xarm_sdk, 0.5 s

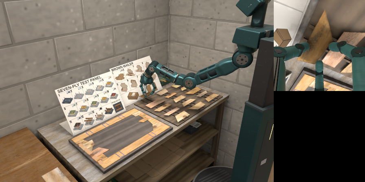R 587 331 78, -1 0 -100, -97 -25 0, 46, tips 0 -33 152, 27 16 151, -26 15 151. Base. Camera -765 1122 867, 80 -42 -44, -48 -88 -3
arm.set_servo_cartesian([586.7, 331.1, 77.7, 179.7, 0.2, -75.5])
arm.set_gripper_position(267)
arm.move_thumb(0.0, -32.7, 152.0)
arm.move_index(27.4, 15.8, 151.0)
arm.move_middle(-26.1, 15.1, 151.2)
base.move(0.0, 0.0, 0.0)

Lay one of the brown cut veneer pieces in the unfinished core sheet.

arm.set_servo_cartesian([518.3, 371.6, 84.8, 179.2, -0.1, -76.0])
arm.set_gripper_position(243)
arm.move_thumb(0.0, -30.6, 151.8)
arm.move_index(26.6, 15.2, 151.0)
arm.move_middle(-24.7, 14.0, 150.6)
